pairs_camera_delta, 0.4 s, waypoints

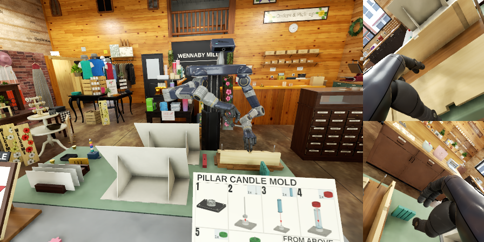R 285 0 948, 36 92 18, 89 -27 -38, 28, tips 15 25 125, 23 68 125, 6 68 126, -10 41 66, -21 39 60. L 456 194 1165, -1 100 -5, 13 5 99, 96, tips 15 9 124, 24 -103 125, 6 -102 125, -10 -40 66, -21 -39 60. Base. Camera 1446, -3 -95 -30

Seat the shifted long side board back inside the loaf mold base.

R: position x=+0 y=+0 z=+0 grip=-1 thumb thumb_x=+0 thumb_y=+0 thumb_z=+0 index index_x=+0 index_y=+0 index_z=+0 middle middle_x=+0 middle_y=+0 middle_z=+0 ring ring_x=+0 ring_y=+0 ring_z=-1 little little_x=+0 little_y=+0 little_z=-1 | L: position x=+0 y=+14 z=-1 rotation rx=-0.1 ry=+0.0 rz=+0.1 grip=-1 thumb thumb_x=+0 thumb_y=-2 thumb_z=+0 index index_x=+0 index_y=+1 index_z=+0 middle middle_x=+0 middle_y=+2 middle_z=+0 ring ring_x=+0 ring_y=-1 ring_z=+0 little little_x=+0 little_y=+0 little_z=-1 | base forward=+0 left=+0 turn_left=+0.0
